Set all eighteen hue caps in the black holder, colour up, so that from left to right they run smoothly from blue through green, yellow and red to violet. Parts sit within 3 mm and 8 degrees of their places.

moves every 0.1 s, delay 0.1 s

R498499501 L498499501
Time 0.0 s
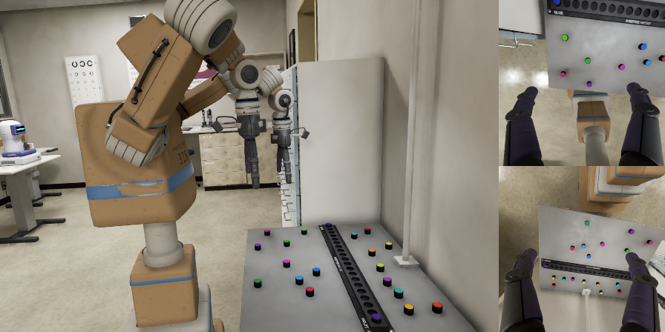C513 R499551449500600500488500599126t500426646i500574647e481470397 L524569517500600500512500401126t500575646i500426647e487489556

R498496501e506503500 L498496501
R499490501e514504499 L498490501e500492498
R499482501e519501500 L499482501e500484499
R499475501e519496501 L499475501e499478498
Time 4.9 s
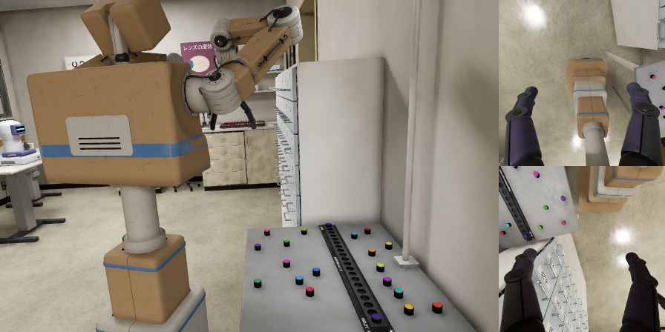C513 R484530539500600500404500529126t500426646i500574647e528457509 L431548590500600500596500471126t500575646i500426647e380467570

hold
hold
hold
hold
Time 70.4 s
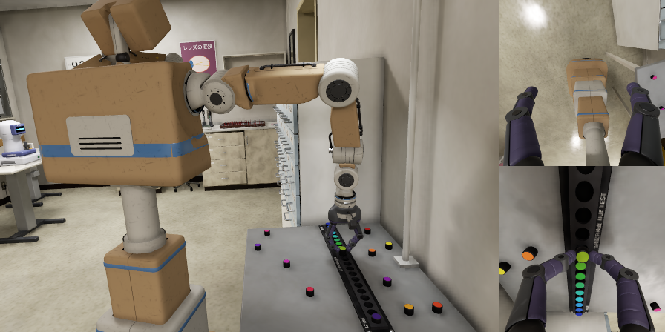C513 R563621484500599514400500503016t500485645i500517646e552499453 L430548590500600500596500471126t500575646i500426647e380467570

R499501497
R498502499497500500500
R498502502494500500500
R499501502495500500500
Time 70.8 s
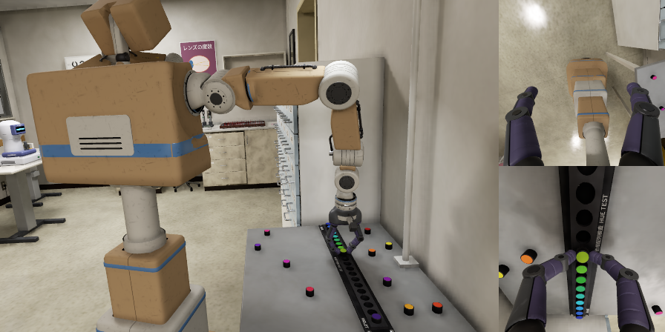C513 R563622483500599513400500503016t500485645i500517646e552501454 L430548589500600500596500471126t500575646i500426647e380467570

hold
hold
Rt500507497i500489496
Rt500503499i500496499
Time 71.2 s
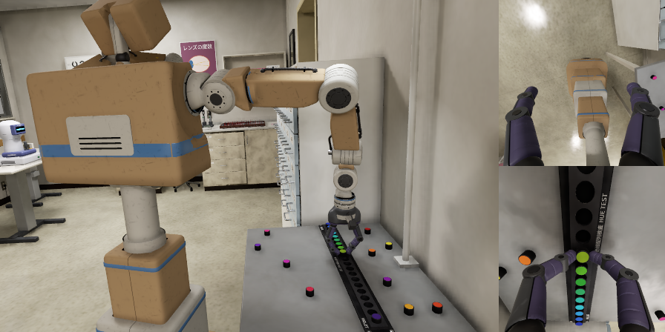C513 R563623484500600508400500503016t500485645i500517646e552503455 L430548589500600500596500471126t500575646i500426647e380467570

Rt500499500i500501500
Rt500497500i500503500
Rt500496500i500505500
Rt500493500i500507501
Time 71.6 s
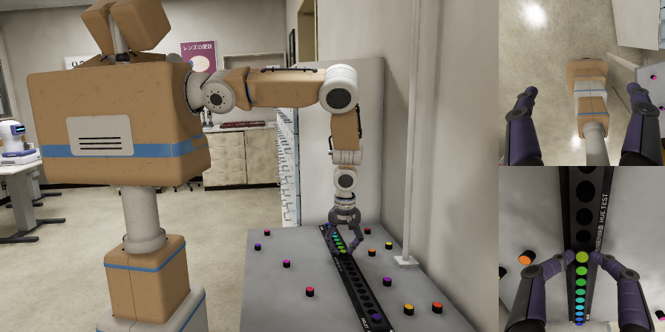C513 R564623484500600508400500503020t500482646i500518646e552503455 L430548590500600500596500471126t500575646i500426647e380467570

Ri500508501
Ri500508501
R499497499i500502500
R500489499500503499500i500499500
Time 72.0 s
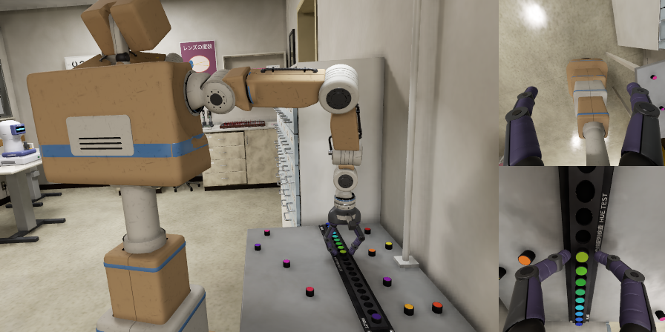C513 R564623484500600508400500503034t500475646i500526646e552503455 L430548589500600500596500471126t500575646i500426647e380467570

R502480500501506499500
R508479503502511500500i500498500
R516484505503515500500
R521491507503517500500
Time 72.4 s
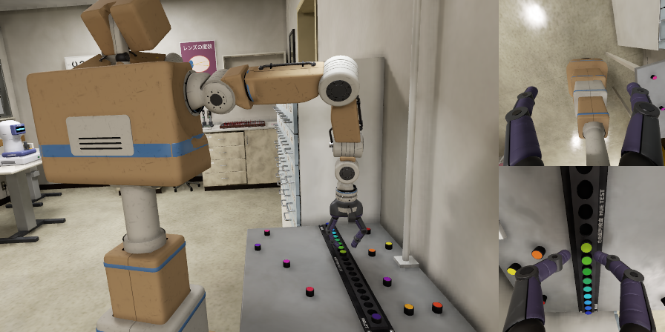C513 R566617485502600510401500514032t500475646i500524646e552498453 L430548589500600500596500471126t500575646i500426647e380467570

R523494507503518499500
R524497508503519499500
R524498507503518499500
R523498508502518499500
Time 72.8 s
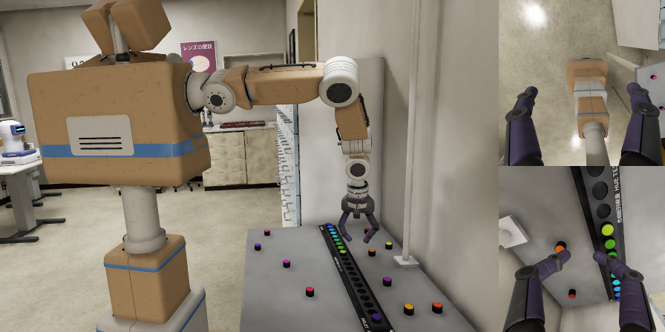C513 R577615488505599513408500539032t500475646i500524646e552499454 L430548590500600500596500471126t500575646i500426647e380467570

R523498508502518498500
R523498508502518498500
R523498507502518498500
R523498507502518497500
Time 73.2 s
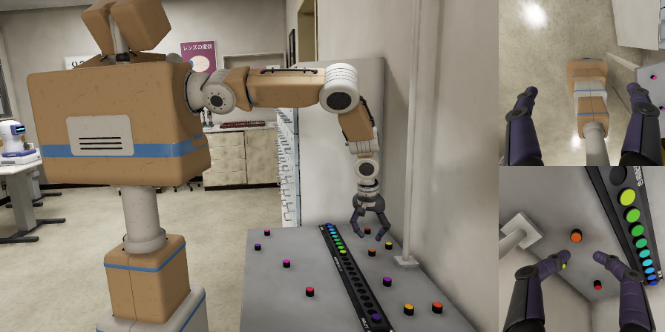C513 R587615491510598514421500562032t500475646i500524646e552503456 L430548590500600500596500471126t500575646i500426647e380467570

R522499507502517497500
R523500508502518497500
R522502508502518497500
R518505507502515497500
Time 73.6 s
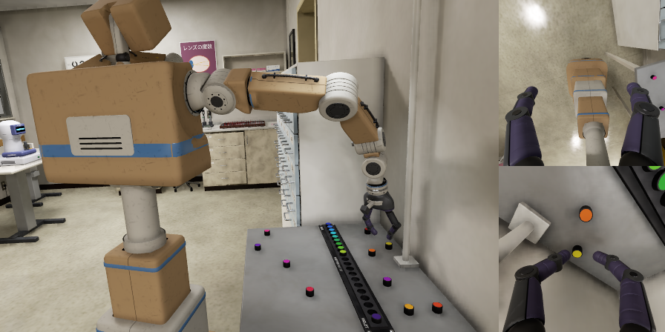C513 R597616495517598513440500580032t500475646i500524646e553508459 L430548589500600500596500471126t500575646i500426647e379467570

R512509504501512498500
R505506502501507499500
R500501500500503499500
hold
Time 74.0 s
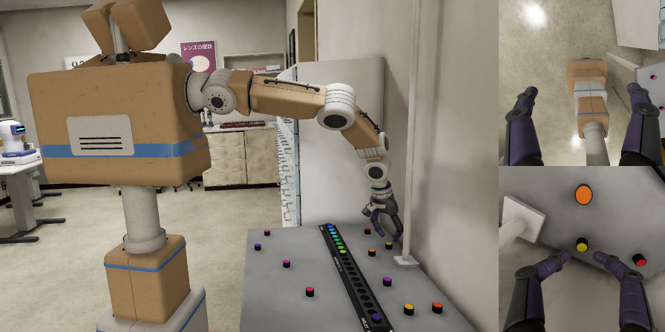C513 R602619497521597512452499588032t500475646i500524646e553514463 L430548590500600500596500471126t500575646i500426647e379467570

hold
R500505500
R500512501
R499514501
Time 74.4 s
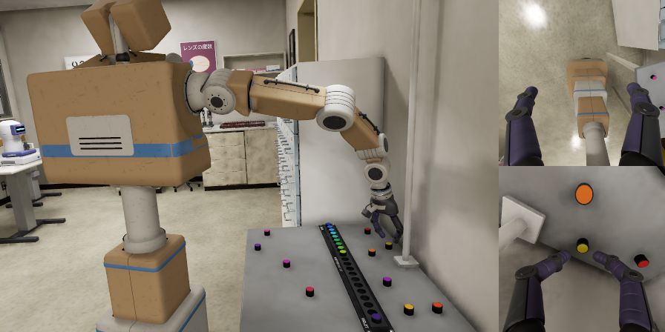C513 R603621497521597511452500588032t500475646i500524646e553515464 L430548589500600500596500471126t500575646i500426647e379467570

R498511499
R498505499
hold
R498498499
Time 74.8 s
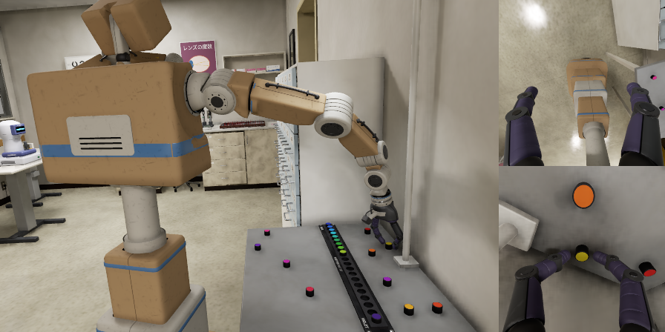C513 R603625497521597511452500588032t500475646i500524646e552519466 L430548589500600500596500471126t500575646i500426647e379467570

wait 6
Rt500504500i500496500
hold
Rt500504500i500496500
Rt500504500i500496500
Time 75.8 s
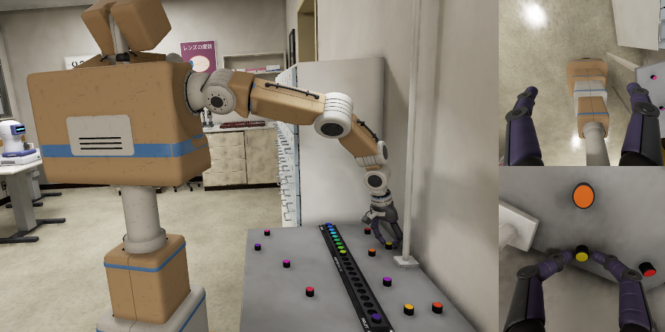C513 R603625497521597511452500588026t500478646i500521646e552519466 L430548590500600500596500471126t500575646i500426647e379467570

Rt500504500i500496500
Rt500504500i500496500
Rt500504500i500495500
Rt500502500i500496499
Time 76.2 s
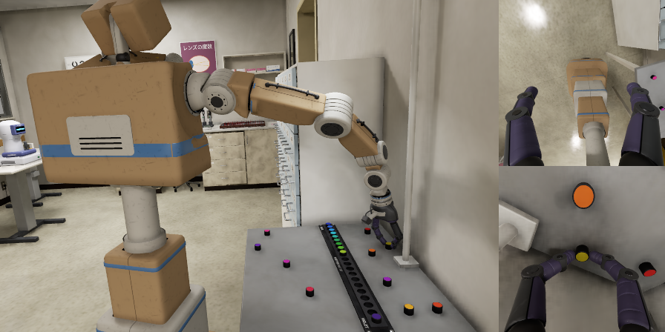C513 R603625497521597511452500588018t500483646i500517647e552519466 L430548590500600500596500471126t500575646i500426647e379467570

Rt500505498i500490496
R498498499t500509496i500485494
R497493498500498500500t500510496i500485494
R496483498501494499500t500511496i500484494
R493477496501490498500
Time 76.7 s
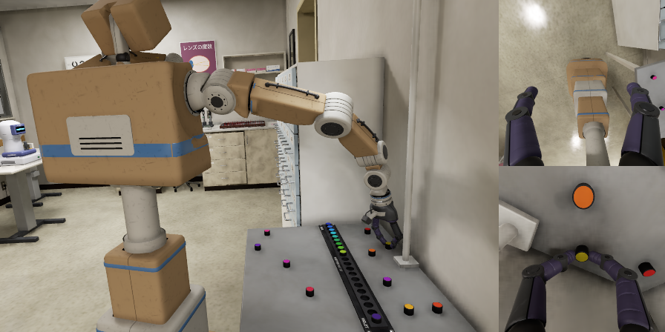C513 R603625497521597511451500587016t500484646i500516646e552519466 L430548590500600500596500471126t500575646i500426647e380467570

R487476492501486498500
R481481489501483498500
R476488486502482499500
R473494485502481499500
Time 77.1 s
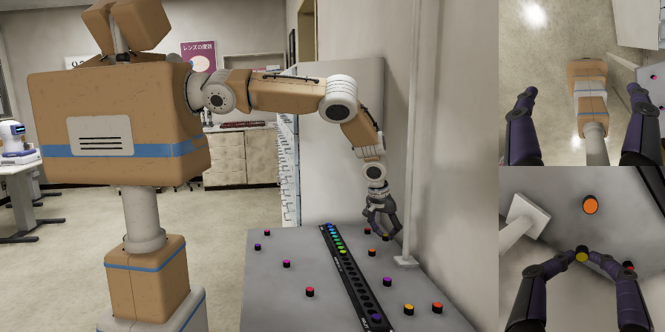C513 R598616494521596516436501577015t500484646i500516646e553508458 L430548589500600500596500471126t500575646i500426647e379467570

R473497486502482499500
R473498486502482499500
R473498485503482499500
R474498485503483499500
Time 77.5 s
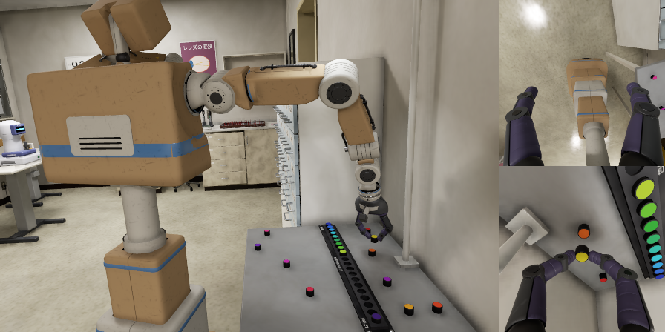C513 R587615489518595524418501558015t500484646i500516646e552499454 L430548590500600500596500471126t500575646i500426647e380467570

R473498485502482499500
R473498485502482499500
R474499485503482500500
R474499485503482500500
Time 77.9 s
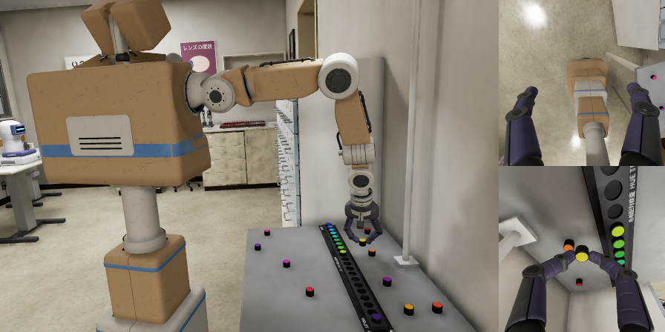C513 R577615484512594531406501535015t500484646i500516646e551495452 L430548589500600500596500471126t500575646i500426647e380467570

R474499486503482500500
R477502488502484500500
R480507490502487500500
R486510493502491500500
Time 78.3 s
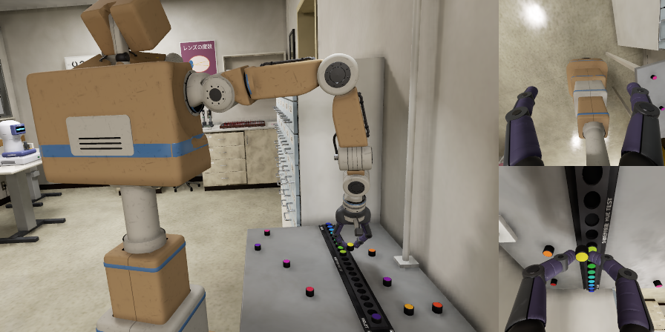C513 R566616478504593536401500511015t500484646i500516646e551495452 L430548589500600500596500471126t500575646i500426647e380467570

R493510496
R498507498500499500500
R499503499
hold
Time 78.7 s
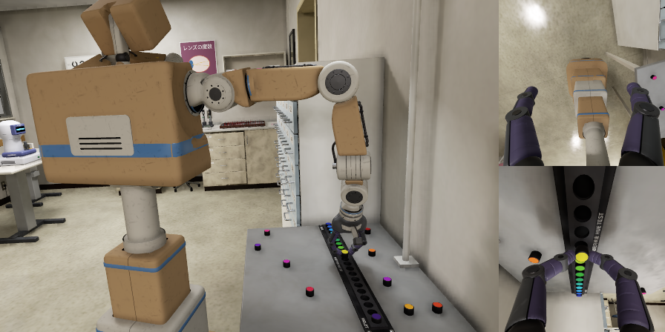C513 R563620477501593538400500503015t500484646i500516646e551499452 L430548589500600500596500471126t500575646i500426647e380467570

hold
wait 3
R500499500
hold
hold
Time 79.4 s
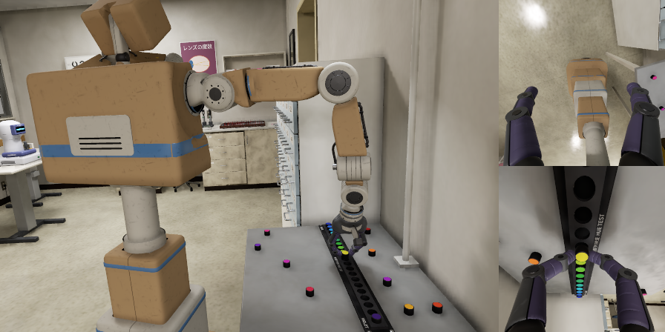C513 R563620477501593538400500503015t500484646i500516646e551500452 L430548589500600500596500471126t500575646i500426647e380467570

hold
R499500499
R499502499
R498502498
R498501498
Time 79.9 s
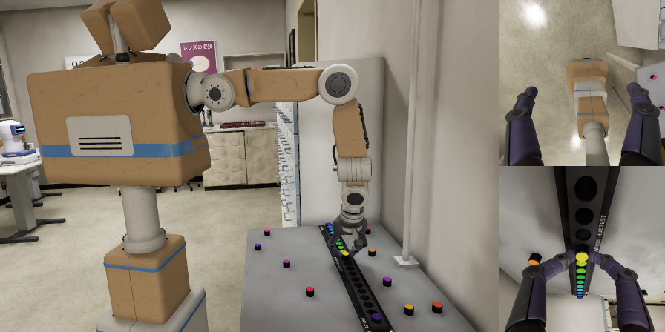C513 R563621477501593538400500503015t500484646i500516646e551500452 L430548589500600500596500471126t500575646i500426647e380467570

R499502499496500499500
R499503501494500500500
R499501501495500500500
hold
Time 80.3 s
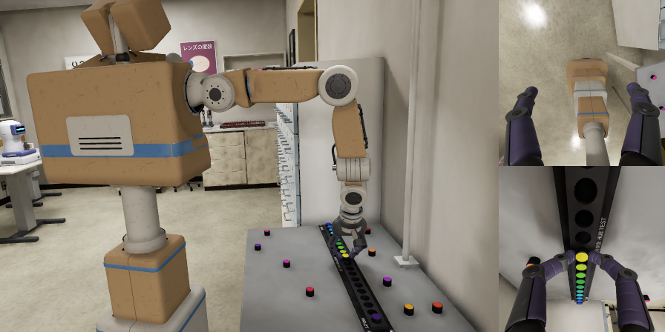C513 R563623477501594533400500503015t500484646i500516646e551501452 L430548590500600500596500471126t500575646i500426647e380467570

hold
Rt500508497i500489496
Rt500503499i500496499
Rt500499500i500501500
Rt500497500i500503500
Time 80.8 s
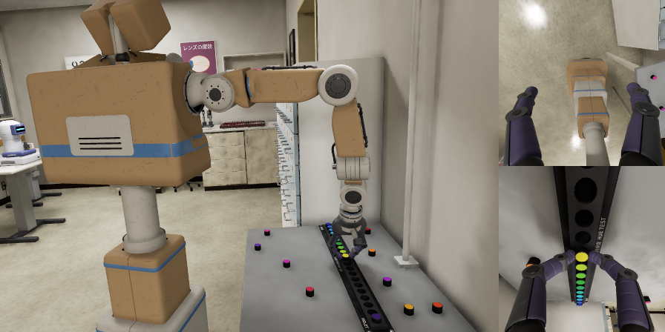C513 R563623477501595532400500503016t500483646i500516646e551500452 L430548589500600500596500471126t500575646i500426647e380467570

Rt500495500i500505500
Rt500493500i500508501
Rt500495500i500509501
R498499500t500498500i500509501
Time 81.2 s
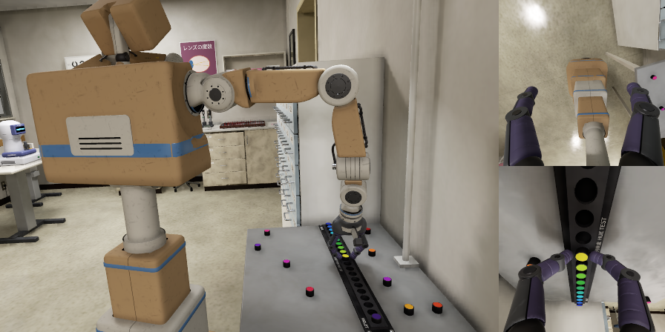C513 R563623477501595532400500503025t500478646i500519646e552500452 L430548589500600500596500471126t500575646i500426647e380467570

R498497500i500505501
R499487498499500500500i500500501
R502478492498500500500i500498500
R508478476496500500500
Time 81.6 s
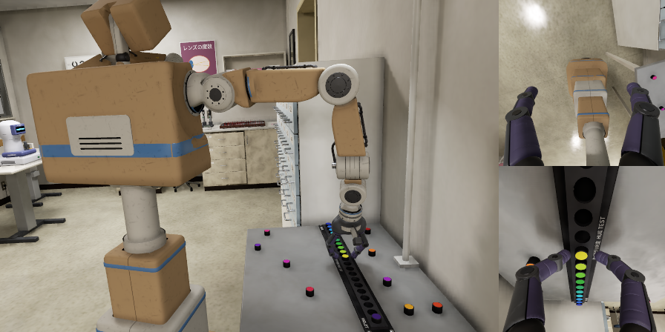C513 R563621476501595531400500503034t500475646i500526647e551499452 L430548589500600500596500471126t500575646i500426647e380467570

R513485459493500500500
R516492451492500500500
R518496449492500500500
R518498448492500500500
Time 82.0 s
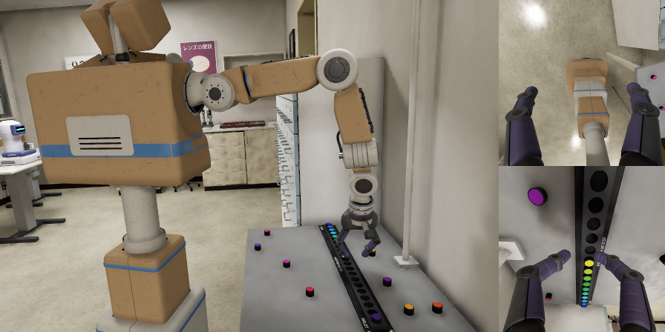C513 R568615462501597523400500503032t500475646i500525647e551492451 L430548589500600500596500471126t500575646i500426647e380467570

R517498448492500500500
R517498447492500500500
R517499448492500500500
R517500448492500499500
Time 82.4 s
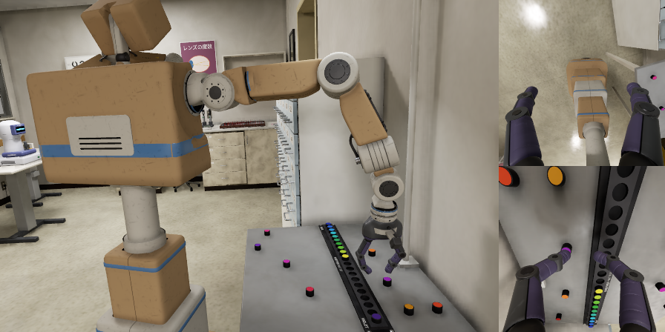C513 R576615440500599512400500503032t500475646i500525647e551497451 L430548589500600500596500471126t500575646i500426647e380467570

R516502452492500499500
R511506465494500500500
R506510479496500500500
R502507490
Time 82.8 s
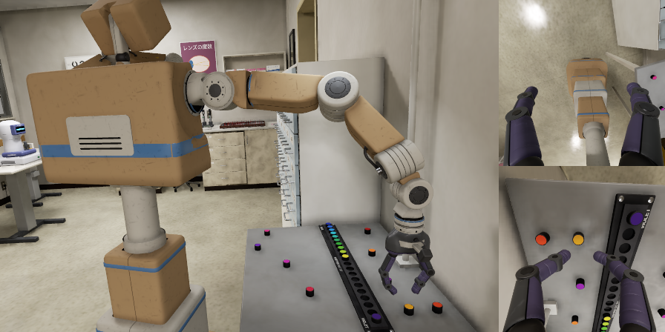C513 R582617421499600502400499503032t500475646i500525647e550509449 L430548589500600500596500471126t500575646i500426647e380467570

hold
hold
hold
hold
